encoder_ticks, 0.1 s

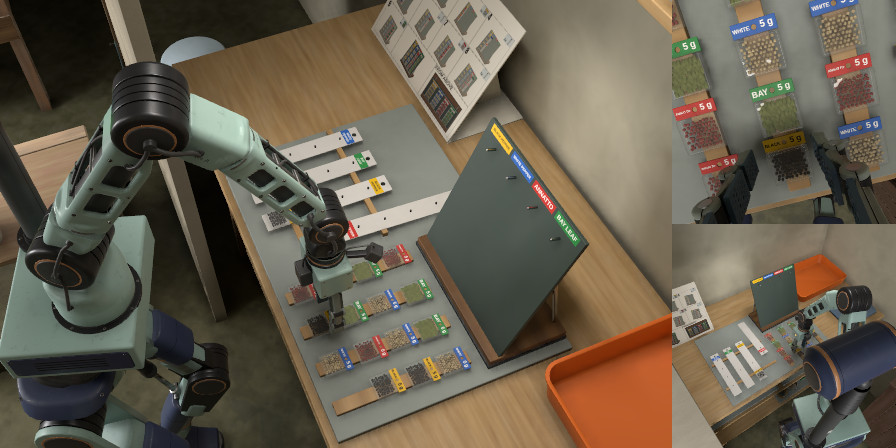R joints 14 27 17 125 -15 29 -3, 417 9 65, 0 1 -100, 30 -95 -1, 57. Torso joints 383. Base. Camera 416 -723 1303, 2 60 -80, 100 -7 -3
2203,2358,2238,3472,1879,2383,2009,57,383,0,0,2048

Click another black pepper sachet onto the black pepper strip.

2198,2362,2234,3473,1875,2377,2014,58,383,0,0,2048
